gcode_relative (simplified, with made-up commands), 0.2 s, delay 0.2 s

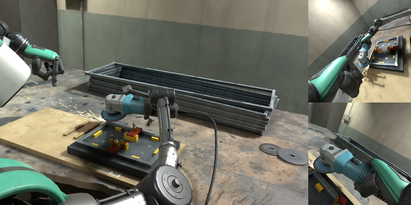R 776 53 99, 23 38 -89, 79 47 40, 18, tips 17 30 121, 20 70 123, 4 58 121, -12 64 120, -27 69 109. L 560 278 205, 19 -14 -97, -79 56 -24, 0, tips 21 -44 80, 18 -45 124, 6 -44 74, -10 -40 66, -23 -38 60. Base. Camera 6 -509 500, 77 53 -35, 59 -80 7

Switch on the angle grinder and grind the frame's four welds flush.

T1 G91 G1 X-1.0 Y-1.9 Z-0.1 A0.0 B0.0 C0.0 S3.8
